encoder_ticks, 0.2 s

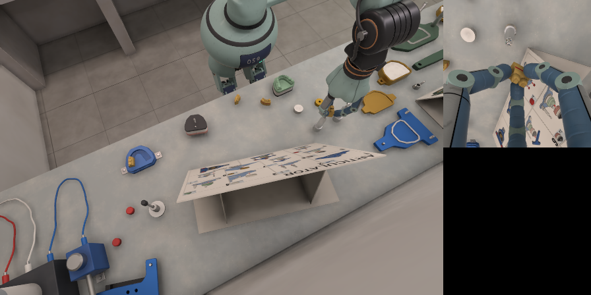R joints 3 18 98 1 54 21, 480 -26 155, 2 0 -100, 91 -42 2, 16, tips 0 -16 145, 14 9 148, -13 8 147. Torso joints 259. Base. Camera 678 -425 706, -38 14 -91, 43 90 -5
2086,2249,3167,2060,2665,2290,16,0,-16,145,14,9,148,-13,8,147,259,0,0,2048

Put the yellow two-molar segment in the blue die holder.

2169,2228,3201,2072,2651,2153,1,0,-13,144,-2,7,141,3,5,140,259,0,0,2048
